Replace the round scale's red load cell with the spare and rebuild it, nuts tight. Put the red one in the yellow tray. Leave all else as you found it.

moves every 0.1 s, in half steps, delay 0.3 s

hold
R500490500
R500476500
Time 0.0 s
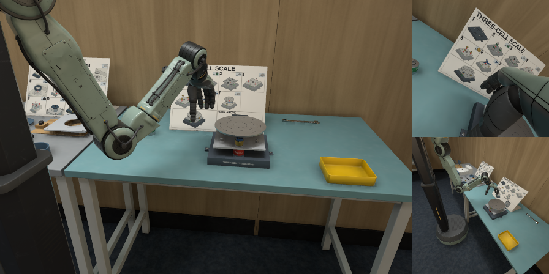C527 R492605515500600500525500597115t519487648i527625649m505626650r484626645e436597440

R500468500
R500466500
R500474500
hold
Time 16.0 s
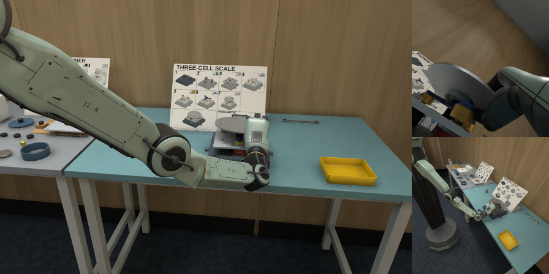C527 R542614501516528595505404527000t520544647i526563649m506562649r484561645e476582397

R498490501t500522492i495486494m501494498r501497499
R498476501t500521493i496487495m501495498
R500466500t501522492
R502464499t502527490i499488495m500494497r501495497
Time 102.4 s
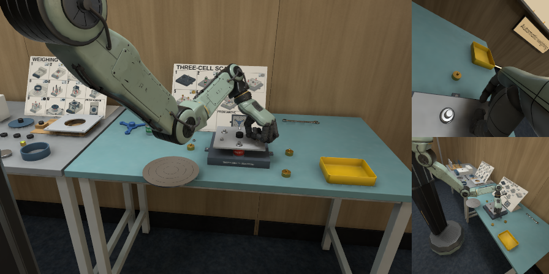C527 R549627494500600500582500443008t525536630i524574630m508553589r487548580e478583434

R492500507t498504499
R508502521t500501500
R509502518t501499500
hold
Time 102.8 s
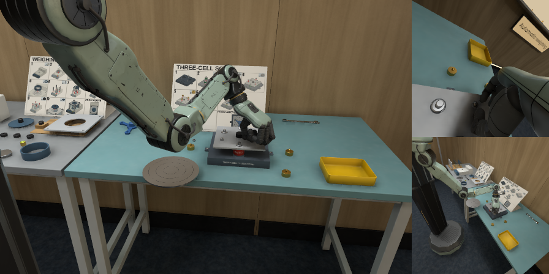C527 R545627490500600500582500443006t522538628i524575630m508552590r487548580e475587431

hold
hold
hold
hold
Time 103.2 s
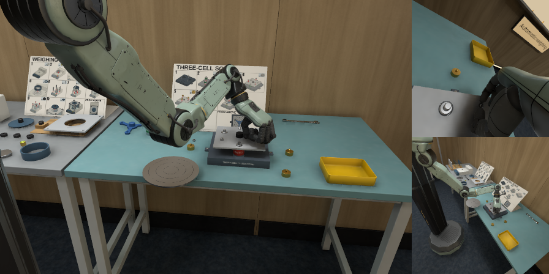C527 R546627493500600500582500443006t522539628i524575630m508552590r487548580e477584433

R494500490
R486498482
R485498495
R489498517
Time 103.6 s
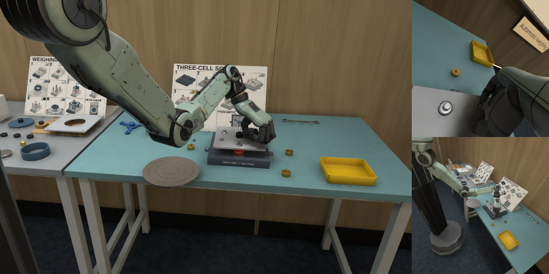C527 R546627493500600500582500443006t522538628i524575630m508552590r487548580e477585433

R500500528
R513500527i500499500
R522500517
R526502505t501499501i501496499
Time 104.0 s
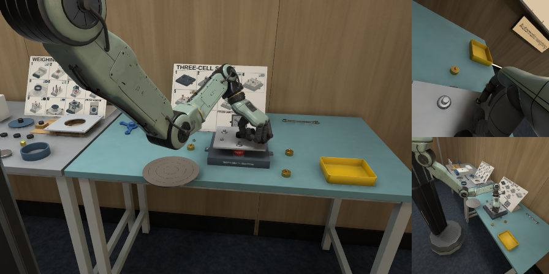C527 R543627493500600500582500443007t522538628i523576631m508552590r487548580e475586432

R524500489t500500501
R515498477i500499500
R500498472i500501500
R487502471t499502499
